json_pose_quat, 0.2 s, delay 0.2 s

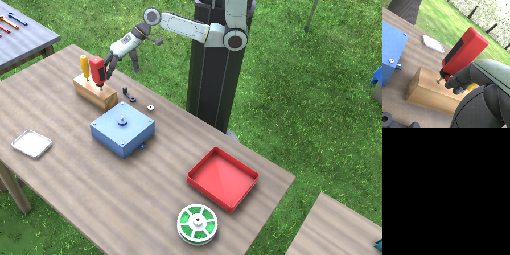R 236 -359 106, 12 -11 -99, 70 -69 17, 115, tips 20 -13 147, 31 125 149, 8 125 150, -14 48 79. Camera 1288 113 1021, -67 -10 -74, -22 97 7
{"arm": {"position": [0.236, -0.359, 0.106], "rotation": [0.076, 0.919, 0.386, 0.033], "gripper": 0.115, "thumb": [0.020, -0.013, 0.147], "index": [0.031, 0.125, 0.149], "middle": [0.008, 0.125, 0.150], "ring": [-0.014, 0.048, 0.079]}}

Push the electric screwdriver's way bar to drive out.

{"arm": {"position": [0.247, -0.364, 0.103], "rotation": [0.078, 0.919, 0.386, 0.033], "ring": [-0.014, 0.049, 0.079]}}
